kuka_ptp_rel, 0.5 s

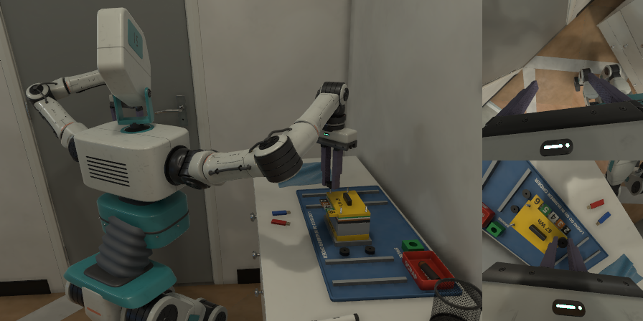R joints 45 116 -28 102 -67 105 -161, 260 -547 134, 0 0 -100, 34 94 0, 23. L joints -12 117 39 114 -55 100 -141, 334 338 157, 0 0 -100, 0 -100 0, 128. Torso joints 202. Base. Camera -716 -867 610, 79 50 -37, 52 -85 -6

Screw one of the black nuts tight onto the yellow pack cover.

R: PTP_REL {A1 1.47, A2 0.28, A3 -3.73, A4 1.68, A5 -0.61, A6 -2.53, A7 0.03}
R: GRIP(17.6)
